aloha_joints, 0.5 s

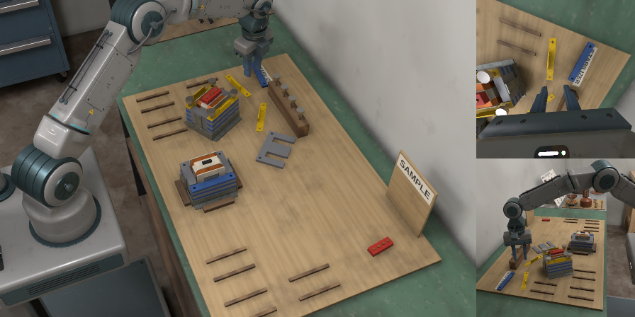R joints -33 52 -17 63 16 67 82, 657 275 105, 0 3 -100, 91 40 1, 32. Torso joints 457. Base. Camera 143 -849 1138, 25 61 -76, 92 -39 -1
[-0.568, 0.912, -0.293, 1.092, 0.285, 1.166, 1.427, 0.29, 0.457, 0.000, 0.000, 0.000]

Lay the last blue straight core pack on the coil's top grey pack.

[-0.556, 1.189, -0.374, 0.642, 0.394, 1.331, 2.013, 0.29, 0.457, 0.000, 0.000, 0.000]
